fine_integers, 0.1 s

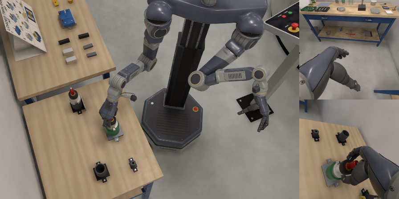R 437 -381 974, -1 0 -100, 95 -30 0, 55, tips 15 12 124, 24 81 125, 6 82 126, -10 40 65, -22 39 59. L 424 287 1154, 40 -38 -83, -56 -82 10, 96, tips 15 12 123, 21 -106 124, 4 -106 125, -13 -107 122, -28 -104 102. Base. Camera 1043 -180 2366, -48 -1 -88, -13 99 6
43673,-38150,97403,-25355,-18519,88,5473,1488,1182,12436,2378,8150,12530,641,8159,12572,-1024,4036,6531,-2165,3898,5894,42420,28725,115366,26684,-7786,7434,9600,1503,1196,12309,2112,-10563,12425,398,-10617,12530,-1256,-10691,12154,-2815,-10436,10223,0,0,0

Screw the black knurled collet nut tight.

43738,-38220,97381,-20878,-23507,64,5411,1498,1237,12435,2379,8205,12504,652,8168,12573,-1025,4045,6631,-2119,3903,5847,42523,28675,115346,26684,-7785,7440,9600,1502,1196,12310,2112,-10562,12425,398,-10616,12531,-1257,-10691,12154,-2816,-10435,10223,0,-2,-4
